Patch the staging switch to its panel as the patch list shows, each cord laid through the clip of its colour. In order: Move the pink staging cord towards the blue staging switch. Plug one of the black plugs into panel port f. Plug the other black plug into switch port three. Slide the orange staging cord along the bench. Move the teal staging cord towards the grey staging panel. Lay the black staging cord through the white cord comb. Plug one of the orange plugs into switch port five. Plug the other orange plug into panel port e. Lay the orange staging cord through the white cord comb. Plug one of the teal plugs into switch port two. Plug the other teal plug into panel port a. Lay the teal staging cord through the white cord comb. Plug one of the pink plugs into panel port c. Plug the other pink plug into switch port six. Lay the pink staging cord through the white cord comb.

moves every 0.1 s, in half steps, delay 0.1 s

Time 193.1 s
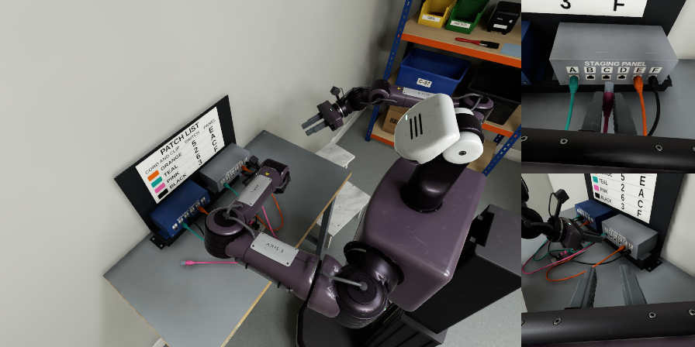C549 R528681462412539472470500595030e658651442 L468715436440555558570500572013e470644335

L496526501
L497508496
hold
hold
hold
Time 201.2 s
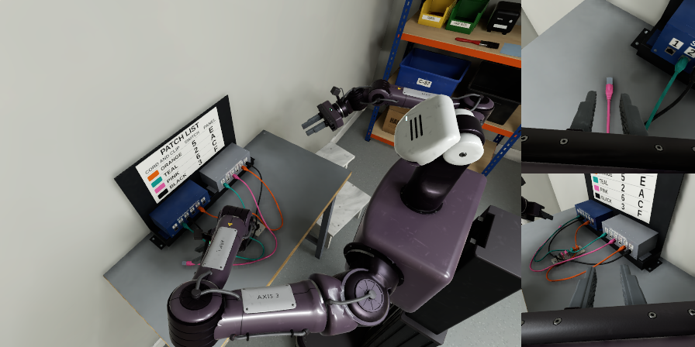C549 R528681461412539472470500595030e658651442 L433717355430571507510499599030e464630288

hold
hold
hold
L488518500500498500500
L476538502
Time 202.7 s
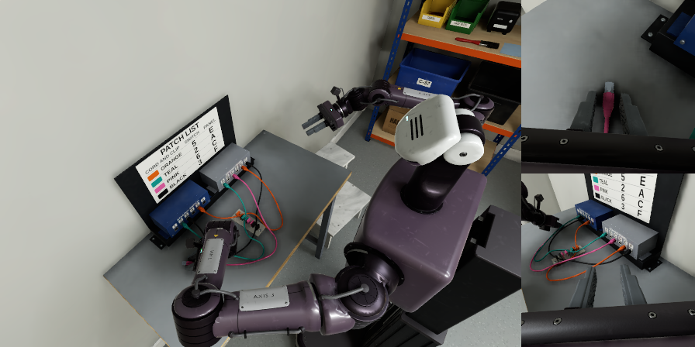C549 R528681461412539472470500595030e658651442 L422736358429571504506500600029e462643292

hold
hold
hold
hold
hold
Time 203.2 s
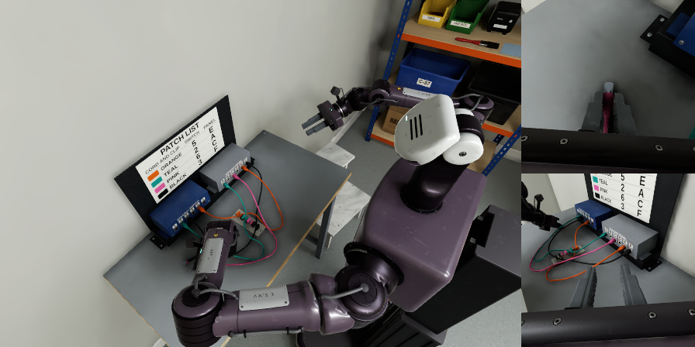C549 R528681462412539472470500595030e658651442 L422736358429571504506500600013e462643292

hold
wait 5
L505478495500502500500
L511452492500506500500
L522428488500514500500
L536422483500522502500
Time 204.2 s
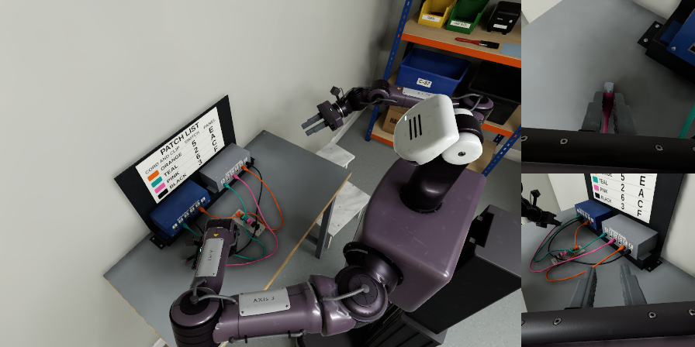C549 R528681462412539472470500595030e658651442 L424727357430571508512501599013e463640285

L549440479500528502500
L559462479500532502500
L565472500502536502500e529500428
L568472526502536502500e517494462
L567472557500532500500
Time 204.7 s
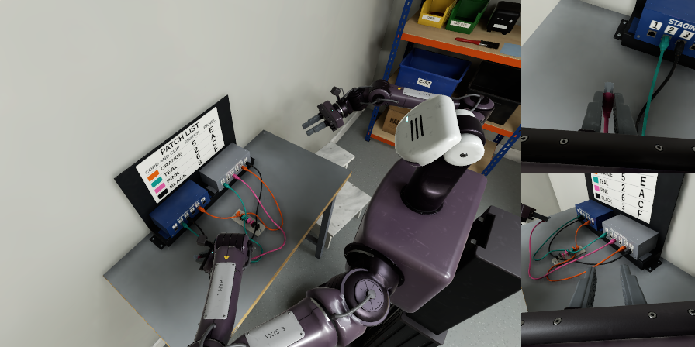C549 R528681461412539472470500595030e658651442 L440715356434569530542500591013e470637265

L564472582500526500500
L552474596502520502500
L539478601503514504500e472470611
L517484603505506507500
L494490603508500511500
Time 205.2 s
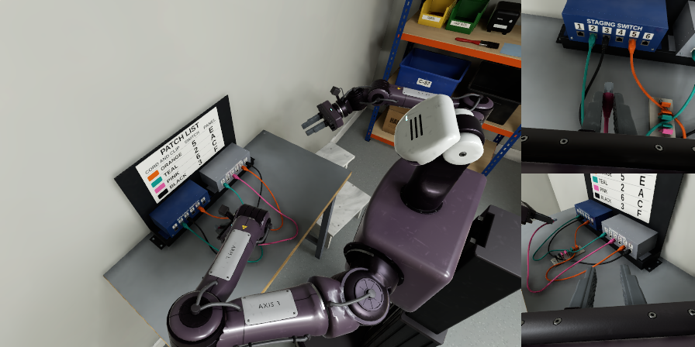C549 R528681462412539472470500595030e658651442 L452709382438567542556500583013e463631291

L471502595511492516500
L456512583511488518500
L458528561509490515500e503524575
L468540536506492509500e505524552
L479546518e504524532
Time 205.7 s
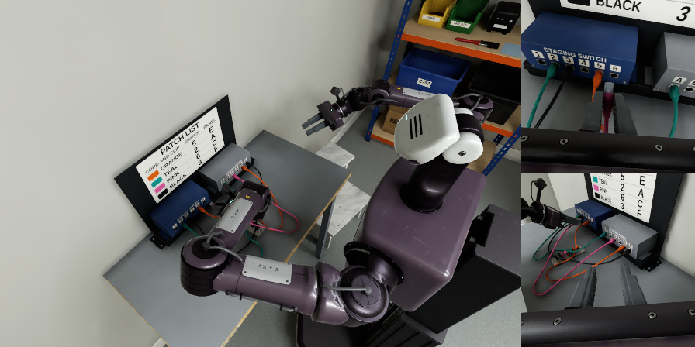C549 R528681462412539472470500595030e658651442 L444714402428556541550501587013e463635312

L487546506e502520520
L491528498e502506510
L497508496e501502504
hold
hold
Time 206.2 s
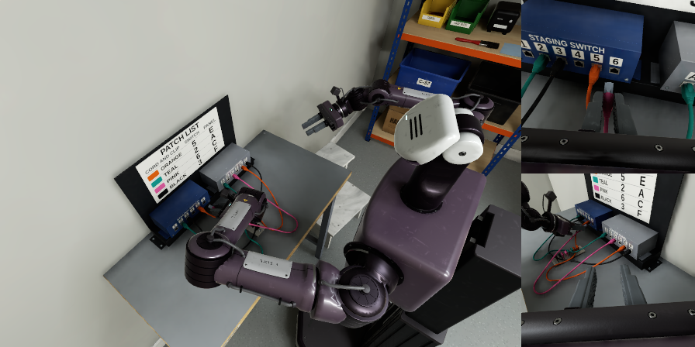C549 R528681462412539472470500595030e658651442 L442722404427555541549501587013e464638317

L487500508502500500500
L477502516
L477504516
L482502511
L489500506
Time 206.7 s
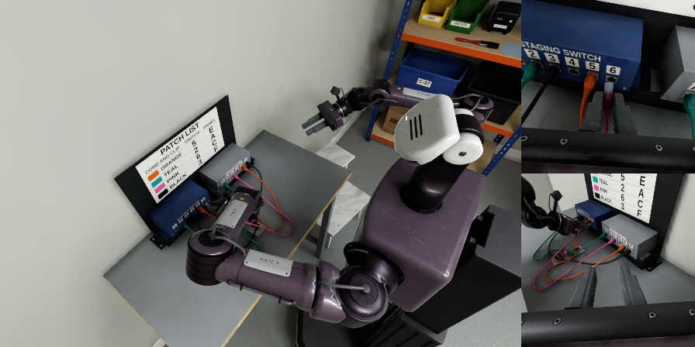C549 R528681462412539472470500595030e658651442 L437722408427554541549500587013e464639319

L492498503
L496498501
L498500498
L498502500
L498504500
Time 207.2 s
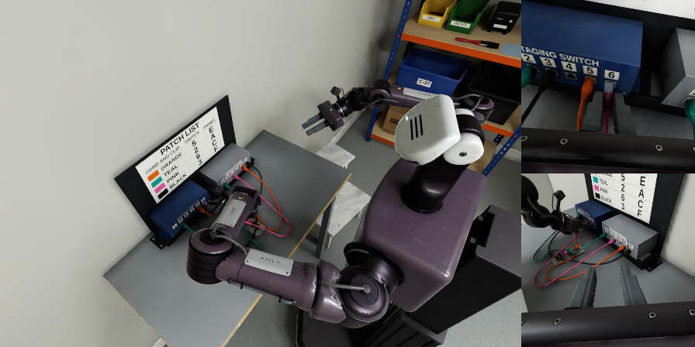C549 R528681461412539472470500595030e658651442 L436723409427554541549500587013e464639319

L498504502
L500502502
L501502504
L503500504500502498500
L502498502496508489500
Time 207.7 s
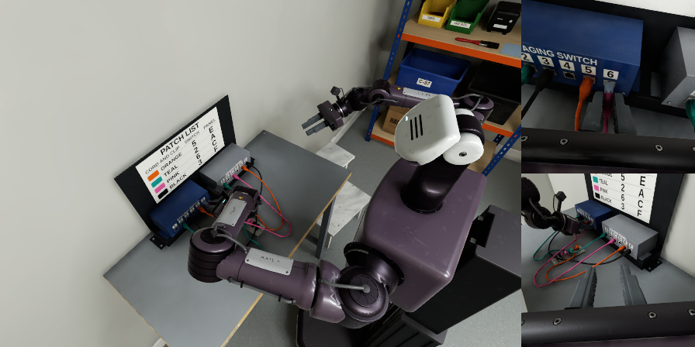C549 R528681461412539472470500595030e658651442 L436723409427555540548500588013e465640321

L500494502490514479500
L498490500485520476500
L494488499485522476500
L494488499491514485500
L492490501497504494500
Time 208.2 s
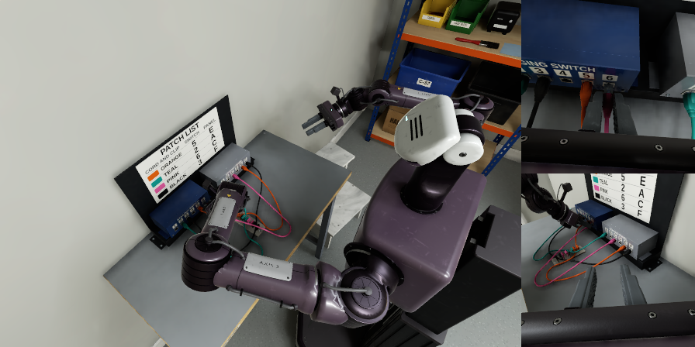C549 R528681461412539472470500595030e658651442 L435722409445572542561500579013e464634314

hold
L496492501500500500500
hold
L498494500
hold
L494494503
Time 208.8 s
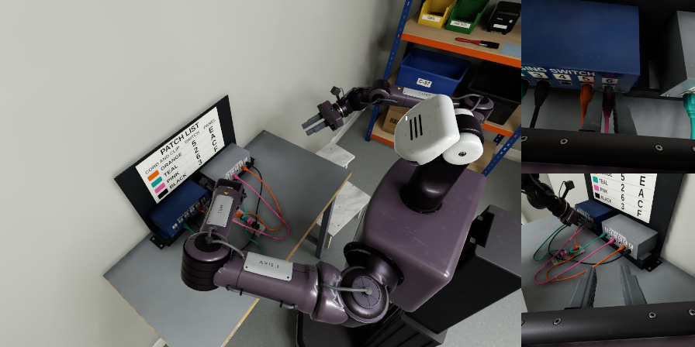C549 R528681462412539472470500595030e658651442 L434722410447574541561500579013e464634314

L491492506
L487492508
L482492511e504494511
L478492512e503498514
L474490515
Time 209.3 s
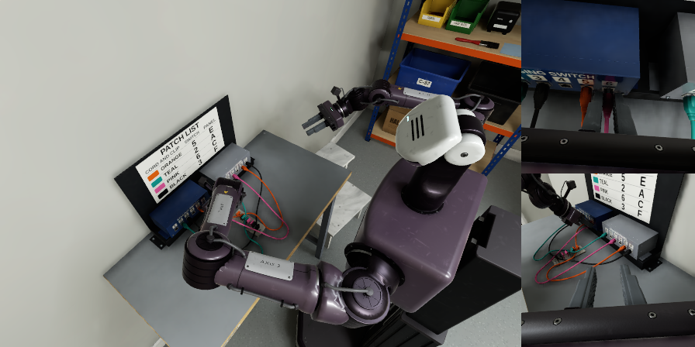C549 R529680461412539472470500595030e658651442 L434722410447575541561500579013e464633316

L476490515
L475490517
hold
L478492514
L487492506507498507500
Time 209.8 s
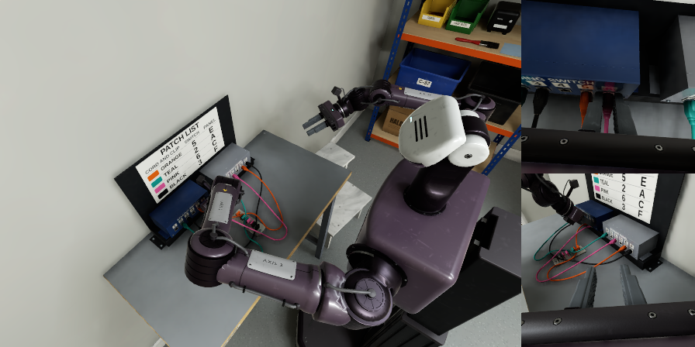C549 R529680461412539472470500595030e657651443 L433722411448576540561500579013e465634317

L496494501
L498494498
hold
L498494500
hold
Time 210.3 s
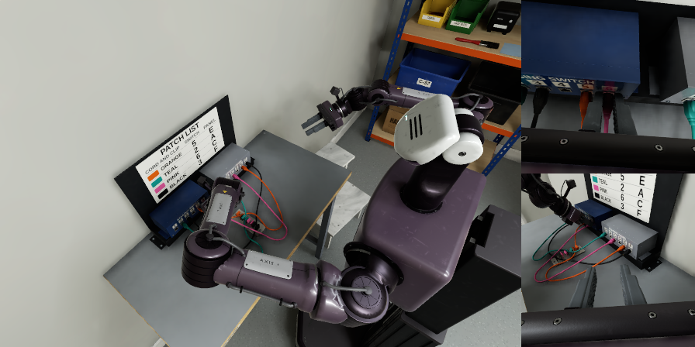C549 R528681462412539472470500595030e658651442 L433722411447574541561500579013e464633316

L502498498500500500500
hold
hold
hold
R491506475502504498492 L501498496500500500510
R481518453501510494500 L501498496500500500507
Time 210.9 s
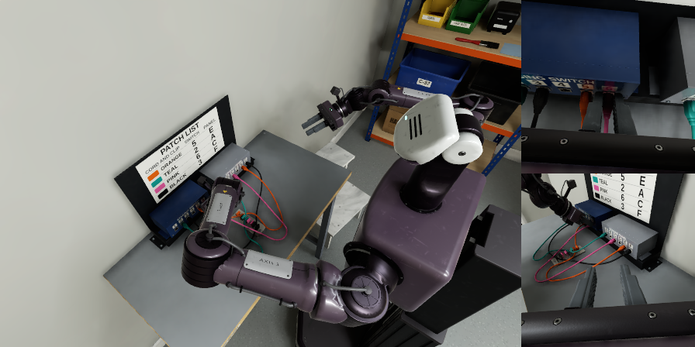C549 R527681460412540473471500596030e658651442 L433722411446574541561500579013e464633316

R469528432502516491500
R463534417504520489500 L503494495
R457536410504520489500 L510480490502500502500
R457538410502520487500 L517462481503500504511
R459538408502522487500 L517450460503506504500
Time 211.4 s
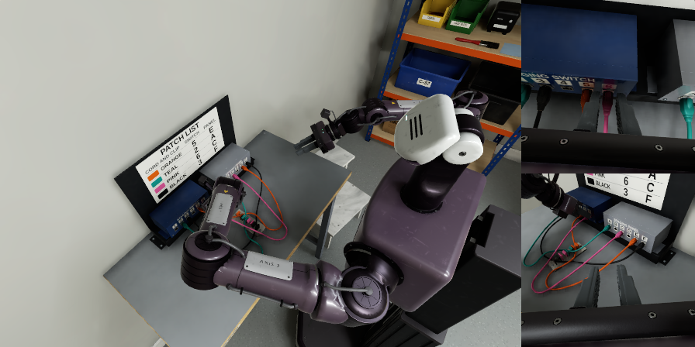C549 R518690441413548487486500599022e655649445 L434719410446573542561500579020e464632315

R459538408502522487500 L512444441505516505500
R459538408502522487500e366472569 L500452421507524507500
R459538410502522487500e337472562 L490462412509528506500e511516350
R463536417500520488500 L489468417509528506500e523540349
R466532423500518488500 L488470423510526508500e535548368
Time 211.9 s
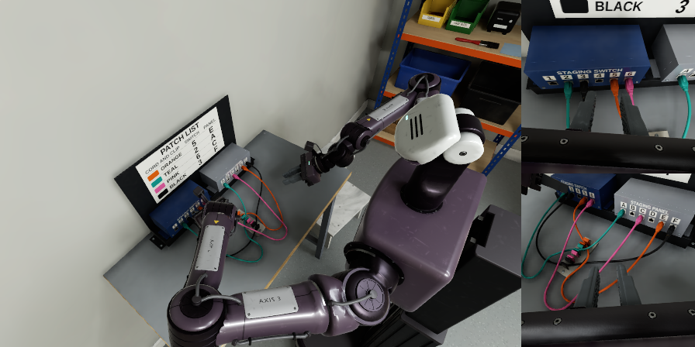C549 R506701416419558505506500600022e625643462 L434706391451567556575499567031e465629286

R469530430500518490500 L491470428510524508500e547544380
R471528430499518492500 L493470430509524506500
R471528428498518490500 L493470430509526506500
R468530425498518490500 L491470426509526506500
R467532421496520491500e346508390 L492468420509526506500
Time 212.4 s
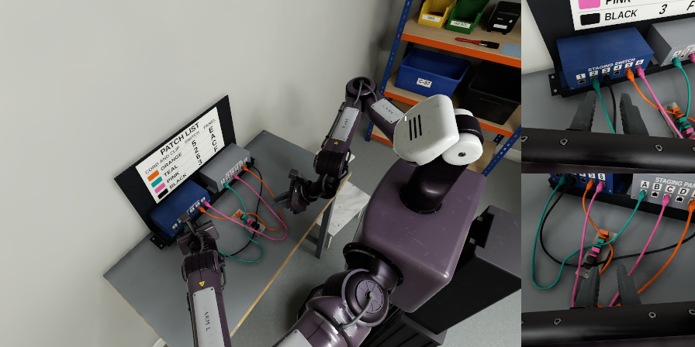C549 R496710397426566517522500598022e572641457 L431699371462558572588500547031e478641253

R473528430496518491500e378482390 L491466416511528504500
R482522444499514492500e417464403 L492462414513532504500
R492514467499508496500e456472439 L494462412513532504500
R500504490500504498500 L494462414513530504500
L495462416513530504500
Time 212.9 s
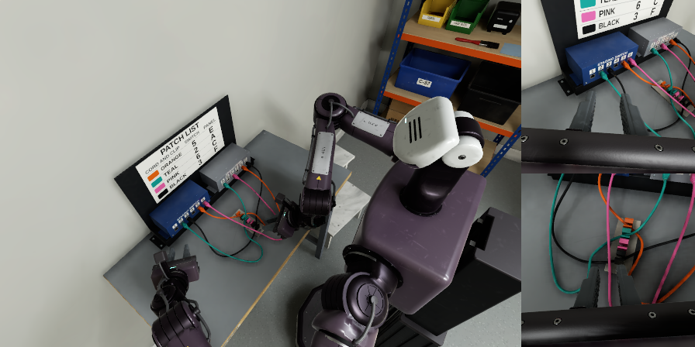C549 R490716382433570524534500594022e543637432 L428689347482548586598500521031e496652237

L495464416511530502500
R502500500 L493470426510528500500
L495476442508522499500
L498486466504512499500
L502494489
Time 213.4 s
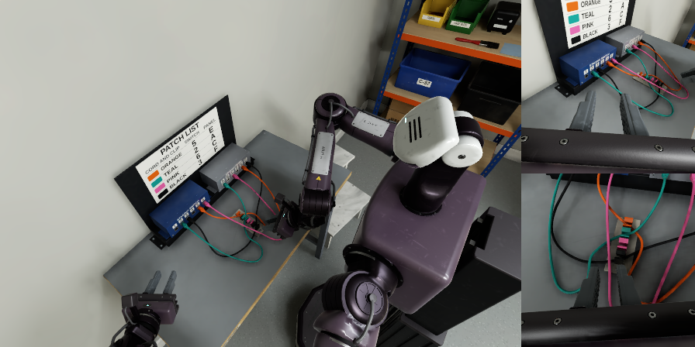C549 R490716382434571524534500594022e543637432 L425681327503538592600500497031e499652235

L504496501500502500500
hold
hold
L502500500
hold
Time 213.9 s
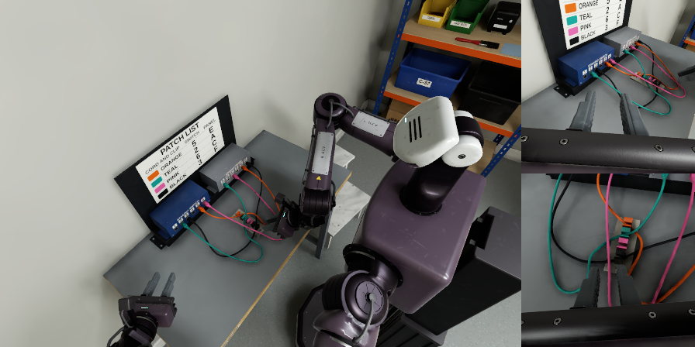C549 R490716382434571524534500594022e543637432 L426681327504538592600500496031e499652235

L504498501
R505498503 L505498505
hold
hold
hold
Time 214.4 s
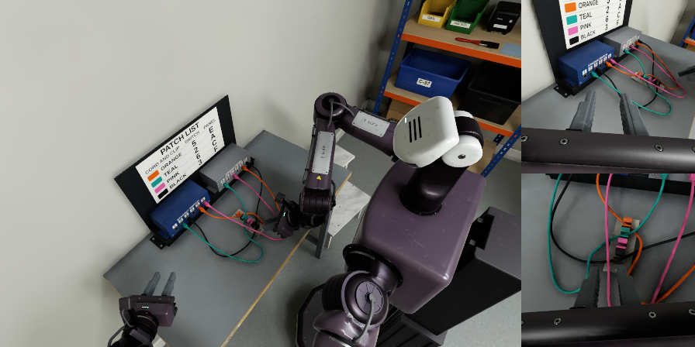C549 R490716383434571524534500594022e543637432 L426681327504538592600500496031e499652235

R502502500
R496516501e497494494
R492532501500502500500e490486481 Le492504503
R489544504500504500500e484482470
R486550503498504500500e485494472
R488544502
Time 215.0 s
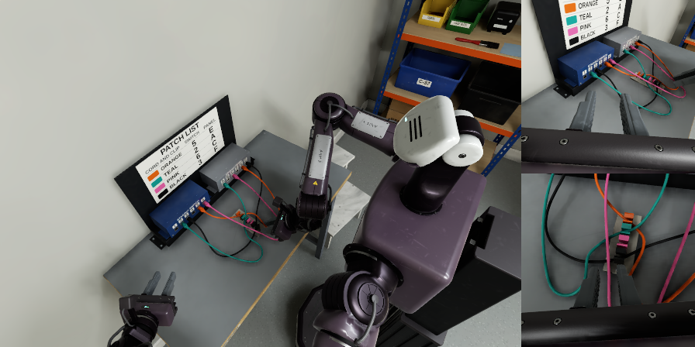C549 R488723383434571525535500594022e541634428 L426681327504538592600500496031e498652235

R494536503500502500500
R496532503e496534501
R498528502e499530504
R500516502e500514502
Re500504500
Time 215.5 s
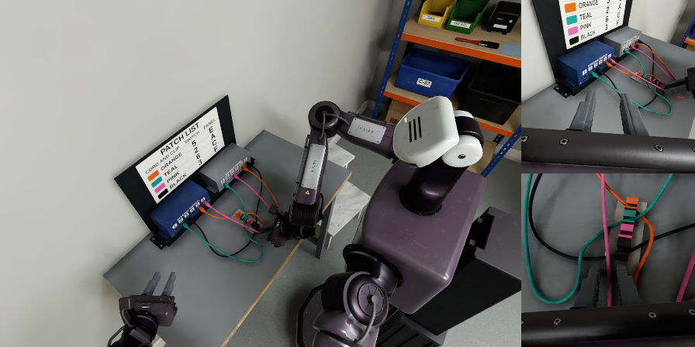C549 R485733384434571526537500593022e539640427 L426681327504538592600500496031e498653235

hold
R504498499500500500478
hold
hold
hold
hold
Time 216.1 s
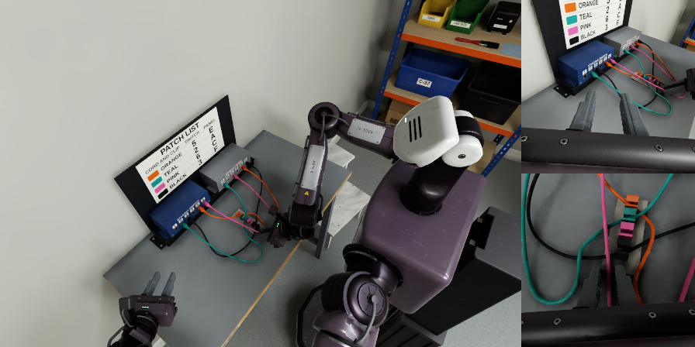C549 R485734384434571526537500593011e539641427 L426681327504538592600500496031e498653235

hold
hold
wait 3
R501480504500488498500
R498462509497478496500
R494458513497472494500
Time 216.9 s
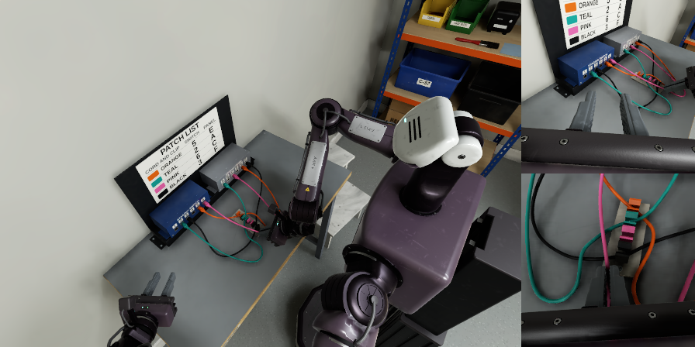C549 R484731384434572522532499595005e540639428 L425681327504538592600500496031e498653235

R494466513499466494500
R494476511499464494500
R494484509499466494500
R494490511499466494500
R494494511499466494500
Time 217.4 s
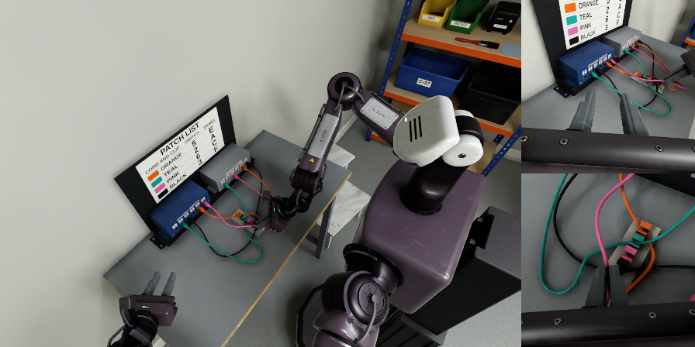C549 R482724388435576499498500600005e556625443 L426681327504538592600500496031e498652235

R494496513501466494500
R496496513501466494500
R496496513501466494500
R496496513501466494500e522510520
R499496514503466493500e517514517
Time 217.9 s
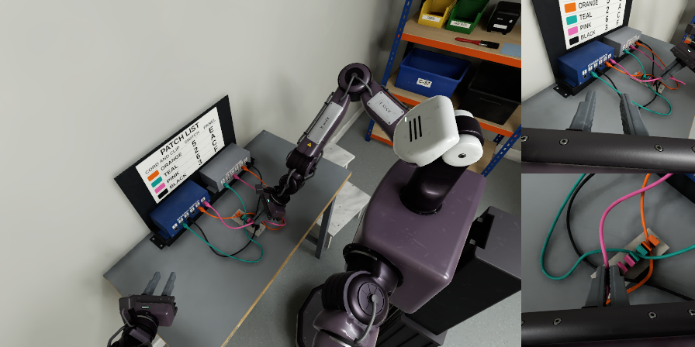C549 R480724391443580481469500595005e562623448 L426681327504538592600500496031e498652235

R499498514503466495500e510512510
R496498513503466495500e506514509
R497498515503466493500e498510502
R499498516505466495500
R499500514505466495500
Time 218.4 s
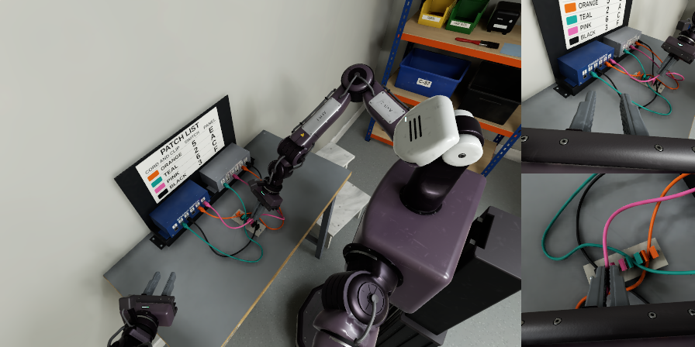C549 R479723395456584467440500580005e566626451 L426681327504538592600500496031e498652235

R499502514505468495500
R497504517505468495500e482504489
R497506515506466497500e480512489
R499508516506466497500e477508486
R499506514506470497500
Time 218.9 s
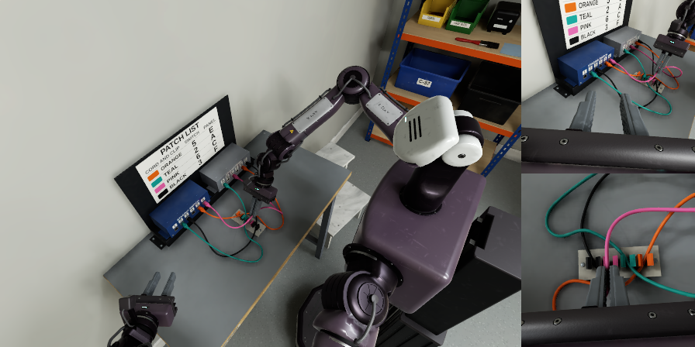C549 R478725399472587459418500557005e562626448 L426681327504538592600500496031e498653235

R500506512504474497500
R501504508502484500500e484510491
hold
hold
hold
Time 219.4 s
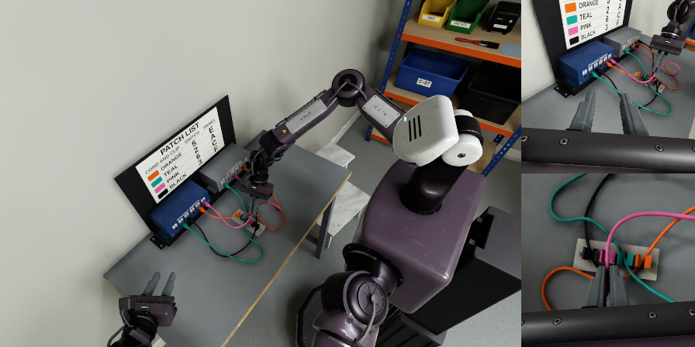C549 R477726401480588457410500543005e558626446 L426681327504538592600500496031e499652235

R506510499502508500500
R508522501502514500500
R506526501500504500500
R505522503500492500500
R503522504500484500500e484522493
